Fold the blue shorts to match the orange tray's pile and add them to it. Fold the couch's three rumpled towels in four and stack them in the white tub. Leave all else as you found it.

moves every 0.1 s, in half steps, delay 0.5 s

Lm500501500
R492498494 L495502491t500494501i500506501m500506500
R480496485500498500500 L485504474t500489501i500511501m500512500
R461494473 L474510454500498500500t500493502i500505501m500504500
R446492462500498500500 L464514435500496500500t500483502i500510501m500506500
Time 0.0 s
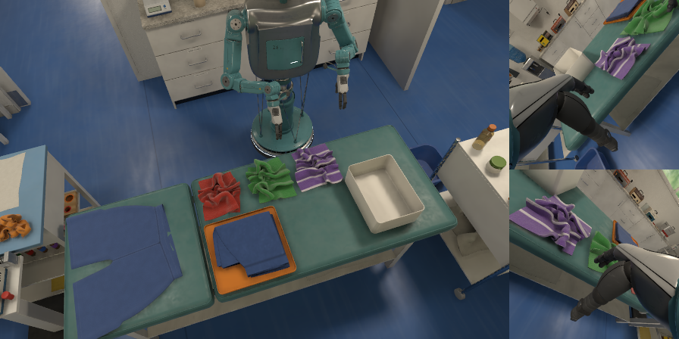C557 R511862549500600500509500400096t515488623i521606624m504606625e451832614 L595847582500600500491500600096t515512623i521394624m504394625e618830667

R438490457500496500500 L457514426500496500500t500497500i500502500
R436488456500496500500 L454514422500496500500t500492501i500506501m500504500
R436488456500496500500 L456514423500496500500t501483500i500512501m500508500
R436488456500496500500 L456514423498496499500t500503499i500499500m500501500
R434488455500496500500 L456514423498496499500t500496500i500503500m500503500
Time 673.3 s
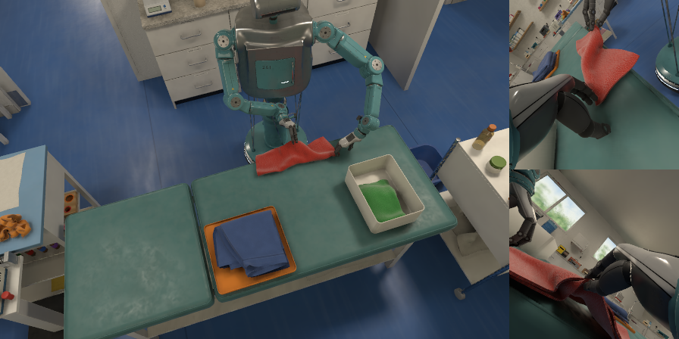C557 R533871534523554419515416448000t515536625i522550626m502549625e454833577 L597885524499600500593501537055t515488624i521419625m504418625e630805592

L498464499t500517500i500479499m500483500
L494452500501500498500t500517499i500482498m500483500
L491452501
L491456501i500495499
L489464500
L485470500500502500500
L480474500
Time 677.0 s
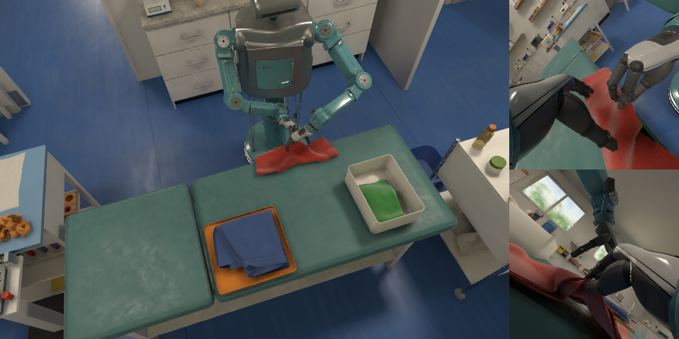C557 R533871534523554419515416448000t514536625i522550626m502549625e454833577 L536867522501600501596499527096t515512623i521394624m504394625e612811573

L500536500
L500528500
L500518500
L500510500
L502506501
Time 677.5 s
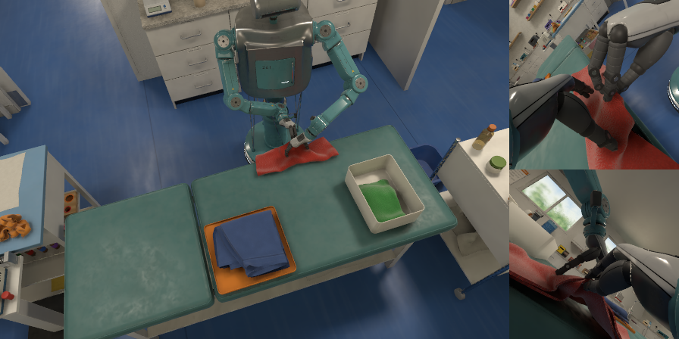C557 R533871534523554419515416448000t514536625i522550626m502549625e454833577 L535879523501600500596499528096t515512623i521394624m504394625e610815575

hold
hold
Lt499500500
hold
Li501500500
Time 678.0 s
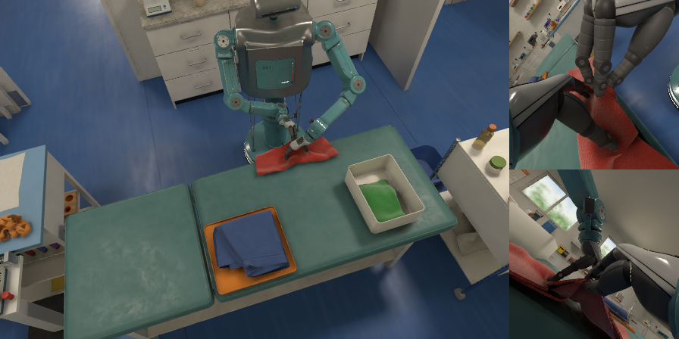C557 R533871534523554419515416448000t514536625i522550626m502549625e454833577 L535884523501600500596499528096t516513623i521394624m504394625e607817575

hold
Lt498499500
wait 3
Li500501500m500499499
hold
Lt498498500
hold
Lt498497500
Lm500500501
Lt499496500i500502500
Li500503501
Lt499496500i500504501m499500500
Lt499497501i500505502
Lt499497501i500506502
Li500507502
hold
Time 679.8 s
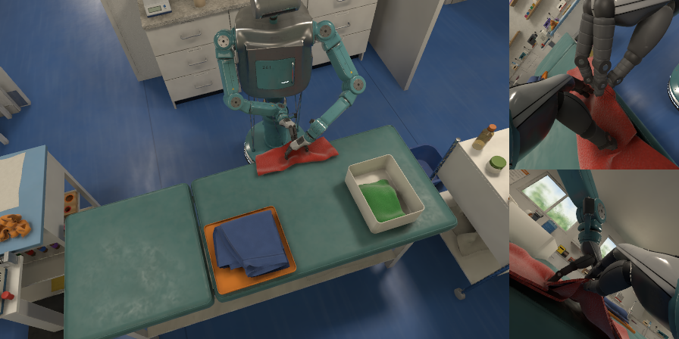C557 R533871534523554419515416449000t514536625i522550626m502549625e454833577 L535884523501600500596499528096t515510622i521395624m504393625e608817575

Li500506501
hold
hold
Lm500499500
Li500503501
Lt499498500
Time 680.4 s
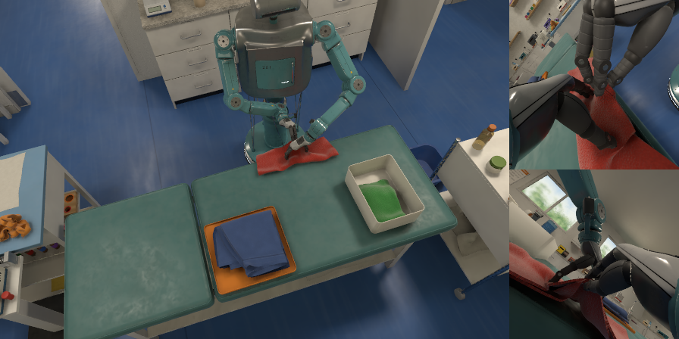C557 R533871534523554419515416449000t514536625i522550626m502549625e454833577 L535884523501600500596499528096t515509623i521401626m504394625e608817575

Li500504501
hold
Lt500499500m501500500
Lt500494502i500506501m501506500
Lt499493503i500507502m500507500
L502502501501500503500t499492503i500504501m500502500
L502500501t500495501i500499499m500504500
Lt500493501i500495499m500502500
Lt500482502i500501500m500506501
Lt501470502i500509501m500508501
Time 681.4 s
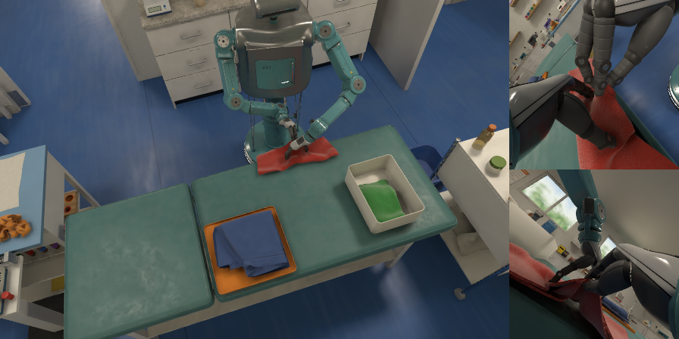C557 R533871534523554419515416449000t514536625i522550626m502549625e454833577 L535884523501600500596499528091t515508624i521406627m504398625e608817575

Lt501464499i499517501m500510500
Lt501470498i500515500m500509500
Lt501477496i500512498m500508499
L500502500t501479493i500517495m500516498
Lt501482493i500519494m500522497
